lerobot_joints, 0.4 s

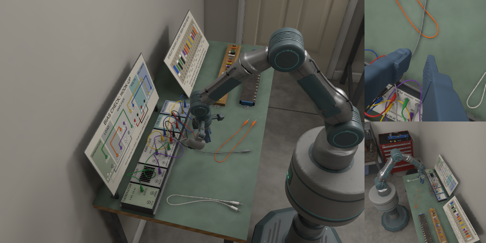R joints -10 33 107 -12 46 4, 534 54 159, -7 -16 -98, -26 96 -14, 24. Torso joints 267. Base. Camera 252 995 1328, 26 -63 -73, -94 -33 -5
{"j1.pos": -10.3, "j2.pos": 32.6, "j3.pos": 106.8, "j4.pos": -11.6, "j5.pos": 46.5, "j6.pos": 4.1, "grip.pos": 27, "t1.pos": 267.1, "forward.pos": 0.0, "left.pos": 0.0, "turn_left.pos": 0.0}

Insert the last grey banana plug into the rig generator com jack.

{"j1.pos": -8.5, "j2.pos": 37.0, "j3.pos": 106.1, "j4.pos": -12.9, "j5.pos": 60.3, "j6.pos": -1.8, "grip.pos": 27, "t1.pos": 267.1, "forward.pos": 0.0, "left.pos": 0.0, "turn_left.pos": 0.0}
